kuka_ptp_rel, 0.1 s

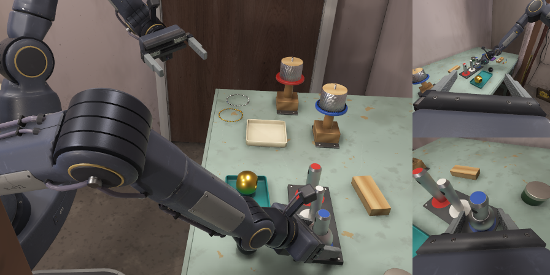R joints 9 62 6 83 139 13 1, 700 -136 831, 72 35 -60, 44 -90 0, 74. L joints 36 18 -2 120 69 72 26, 424 225 1050, 51 -84 -18, -86 -49 -12, 110. Torso joints 522. Camera 461 -665 1464, 2 81 -58, 100 -3 -1

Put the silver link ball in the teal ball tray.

R: PTP_REL {A1 0.70, A2 0.19, A3 0.77, A4 -0.12, A5 -0.55, A6 0.01, A7 0.17}
R: GRIP(33.8)
